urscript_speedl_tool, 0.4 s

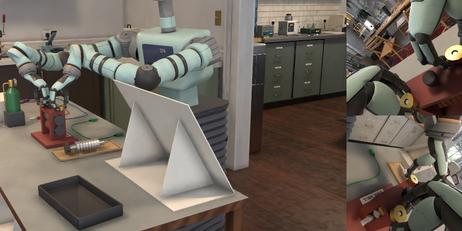R -495 359 1592, -1 100 1, 77 2 -64, 25, tips 12 20 104, 19 59 106, 4 57 105. L -410 359 1532, 1 100 0, 58 -1 82, 25, tips 12 -19 105, 18 -56 105, 3 -57 105. Base. Camera 496, 0 25 97, 100 0 0

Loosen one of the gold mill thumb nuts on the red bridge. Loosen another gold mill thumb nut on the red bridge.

speedl(in_tool([0.002, 0.000, 0.001, -0.01, 0.01, 2.05]), a=5) # right
rq_move(160) # right
set_thumb([0.000, -0.005, 0.000]) # right
set_index([0.000, 0.006, 0.000]) # right
set_middle([0.000, 0.000, 0.000]) # right
speedl(in_tool([-0.002, 0.003, 0.000, 0.01, -0.01, 1.95]), a=5) # left
rq_move(153) # left
set_thumb([0.003, 0.003, 0.001]) # left
set_index([0.000, -0.009, 0.002]) # left
set_middle([0.000, -0.010, 0.000]) # left
set_base([0.000, 0.000, 0.000])
